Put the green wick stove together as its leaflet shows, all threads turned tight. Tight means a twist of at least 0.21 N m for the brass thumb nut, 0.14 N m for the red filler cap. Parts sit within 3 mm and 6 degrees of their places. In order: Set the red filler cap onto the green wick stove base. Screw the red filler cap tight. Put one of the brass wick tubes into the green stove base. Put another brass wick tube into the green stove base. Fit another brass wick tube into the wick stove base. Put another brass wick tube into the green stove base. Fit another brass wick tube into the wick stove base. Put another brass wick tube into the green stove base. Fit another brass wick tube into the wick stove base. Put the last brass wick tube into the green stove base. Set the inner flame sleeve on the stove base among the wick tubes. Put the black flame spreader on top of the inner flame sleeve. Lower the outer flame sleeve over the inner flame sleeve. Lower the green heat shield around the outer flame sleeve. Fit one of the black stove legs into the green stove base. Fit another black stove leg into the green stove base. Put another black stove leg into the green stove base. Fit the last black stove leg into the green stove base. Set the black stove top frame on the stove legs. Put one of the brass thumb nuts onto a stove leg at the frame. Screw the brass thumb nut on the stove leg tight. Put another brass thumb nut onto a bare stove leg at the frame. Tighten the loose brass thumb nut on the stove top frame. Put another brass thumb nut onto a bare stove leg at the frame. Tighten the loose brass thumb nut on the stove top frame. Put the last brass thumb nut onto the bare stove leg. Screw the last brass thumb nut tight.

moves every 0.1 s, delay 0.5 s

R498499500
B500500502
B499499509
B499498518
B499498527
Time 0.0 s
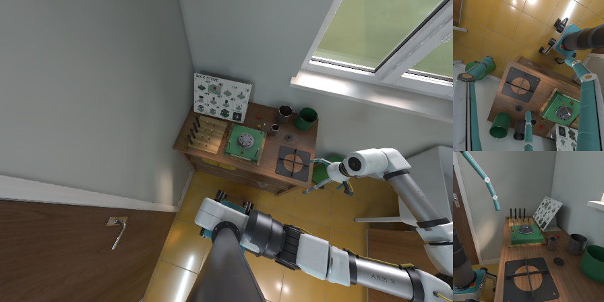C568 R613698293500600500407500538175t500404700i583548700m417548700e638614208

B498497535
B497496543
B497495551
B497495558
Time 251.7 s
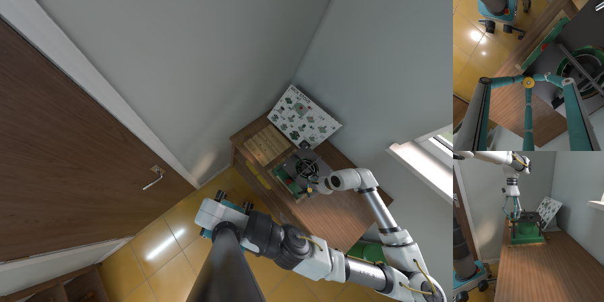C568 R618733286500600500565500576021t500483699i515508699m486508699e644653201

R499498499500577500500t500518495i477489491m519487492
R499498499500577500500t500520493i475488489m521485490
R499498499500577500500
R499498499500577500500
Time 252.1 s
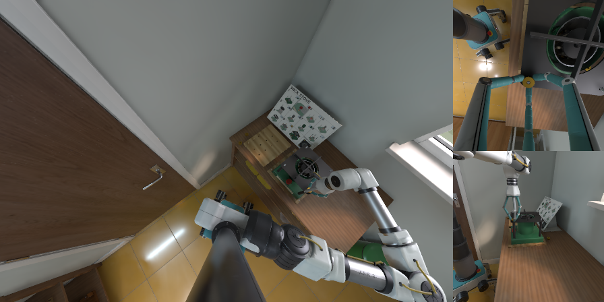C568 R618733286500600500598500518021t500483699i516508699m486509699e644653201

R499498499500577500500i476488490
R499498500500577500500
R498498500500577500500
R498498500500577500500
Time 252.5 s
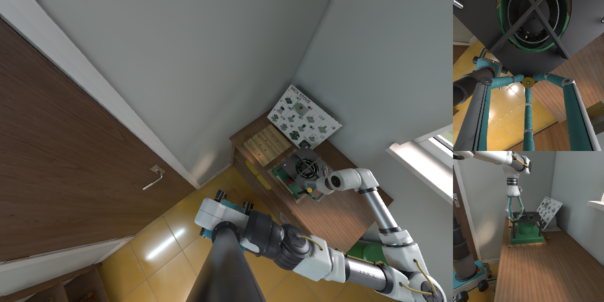C568 R619733286500600500579500438021t500483699i515508699m486508699e644653201

R498498499499577500500t500516495i480489492m520488492
R498498499499577500500t500513496i484491494m516490494
R499498500500577500500
R499498500500577499500
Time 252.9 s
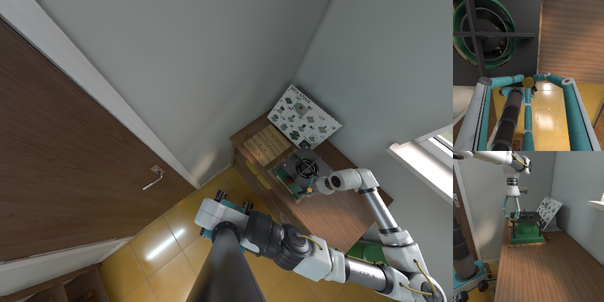C568 R619733286500600500495500400021t500483699i514509699m485508699e644653201

R499498500500577499500
R499498500500577500500
R499498500500576500500t500515495i481489492m519487492
R499498500500577500500t500516495i478487491m521486491
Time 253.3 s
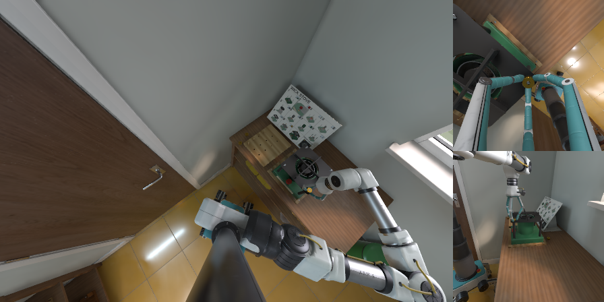C568 R618733286500600500422500437021t500483699i514509699m485508699e644654201

R499498500500577500500t500518494i475486489m523484490
R499498500500573500500t500514496i481489493m517488493
R499498500500553500500t500505499i493497498m506496498
R499498500500531500500t500499500i500501500m499500500
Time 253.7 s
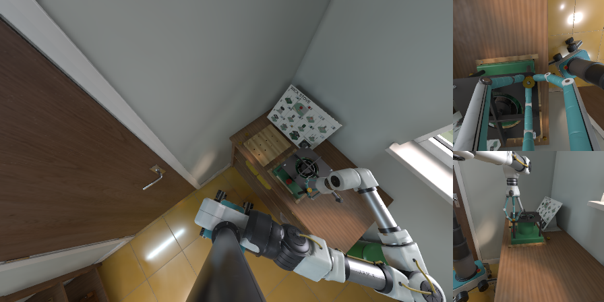C568 R618733286500600500401500517021t500484699i515509699m485509699e644654202

Rt500499500i501501500m498500500
Rt500498500m498500500
Rt500498500i500501500m498501500
Rt500495500i504503499m495503500
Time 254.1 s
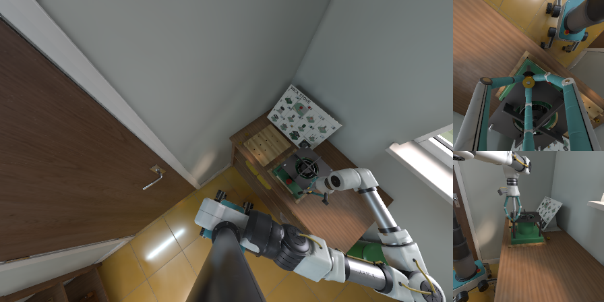C568 R618734286500600500436500577021t500484699i515509700m485509699e644654202

Rt500495500i505504499
Rt500496500i504502499
Ri501500500
R498498499500496500500m499500500
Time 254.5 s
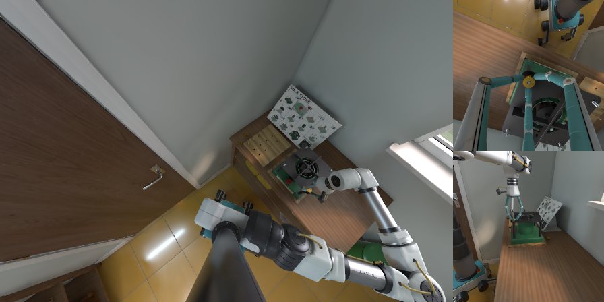C568 R619733286500600500451500587026t500481699i518510700m483510699e644654202

R498498499500476500500
R498498499500453500500
R498499500500435500500
R498499500500427500500
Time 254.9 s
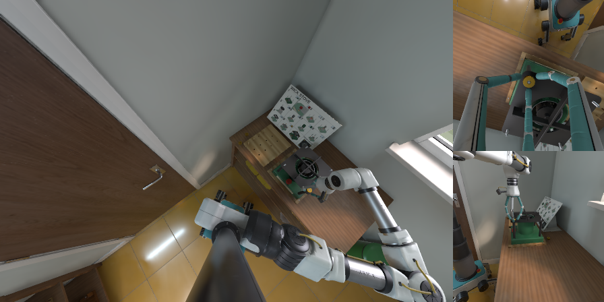C568 R619733286500600500451500587037t500475699i523513699m479513699e644654202

R498499500500424500500
R498499500500423500500
R498499500501422500500
R499499500501422500500
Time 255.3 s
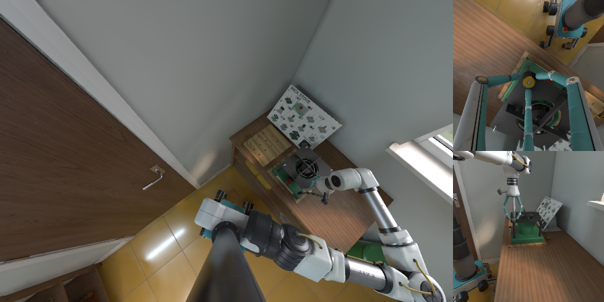C568 R618733286500600500428500570037t500475699i522513699m478512699e644654202

R499499499501422500500
R498499499500422499500
R498498499500422499500
R498498500500423499500
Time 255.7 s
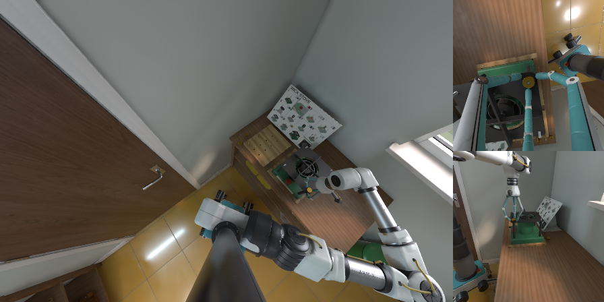C568 R618733286499600500401499483038t500475699i522513699m478512699e644654202

R499499500500423500500
R499499500500423500500
R499499500500422500500
R498499500500422500500
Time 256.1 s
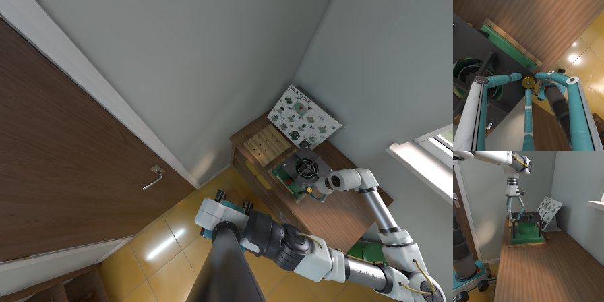C568 R618733286500600500448500414038t500475699i522513699m478512699e644654202

R498499500500422500500
R498499500500422500500
R498498500500422500500
R498498499500422500500
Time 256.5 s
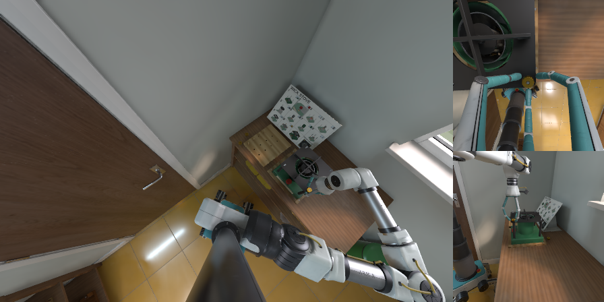C568 R618733286500600500520500402038t500475699i522513699m478512699e644654202

R498498499500422500500
R499499499500423500500
R499499500500423500500
R499499500500426500500t500502500i498499500m502499500
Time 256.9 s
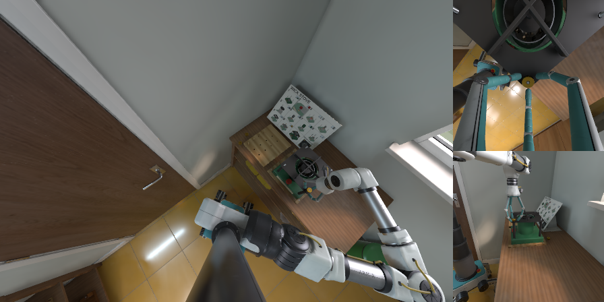C568 R618733286500600500587500451038t500475699i522513699m478512699e644654202

R498499500500446500500t500508500i493496500m507496500
R498499500500469500500t500501500i499499500m501499500
Rt500505499i492496498m508496498
Rt500502500i498499500m502499500
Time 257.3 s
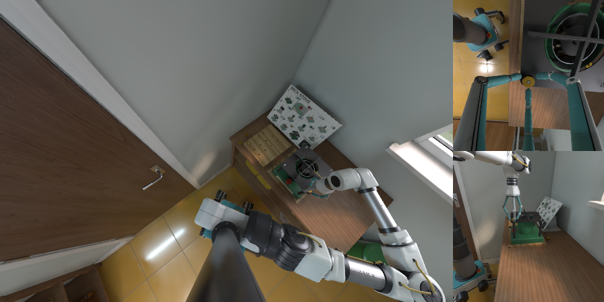C568 R618733286500600500594500533038t500475699i522513699m478512699e644654202

Rt500504501i497498501m503498501
Rt500502499i496498499m504498499
Rt500509497i487492495m514493495
Rt500516493i478487490m522488490
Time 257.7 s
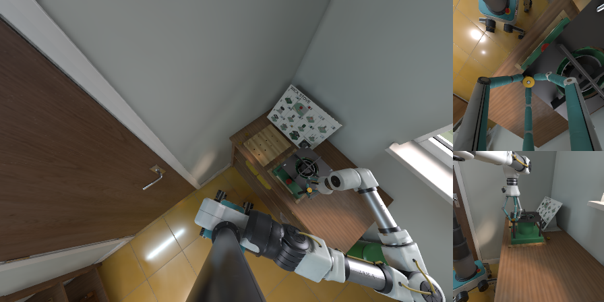C568 R618733286500600500562500579029t500479699i518510699m482510699e644654202

Rt500517494i477487490m523488490
hold
Rm522489491
hold
hold
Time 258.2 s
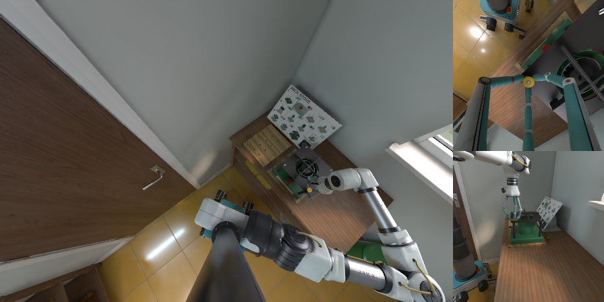C568 R618733286500600500560500580022t500482699i515509699m485508699e644654202

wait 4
R498497500
hold
hold
R498497500500523500500t500515495m523490491
R498498500500547500500
R498498500500567500500
R498498501500574500500
R498498501500576500500
R498498501500577500500
R498498501500578500500
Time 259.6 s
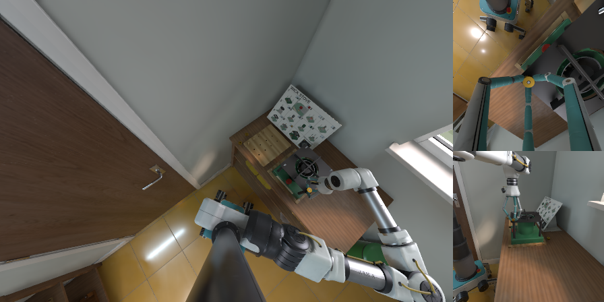C568 R618733286500600500569500573021t500483698i515509699m486508698e644654202

R498497501500578500500
R499497501500578499500
R499498501500578499500
R499498500500578499500
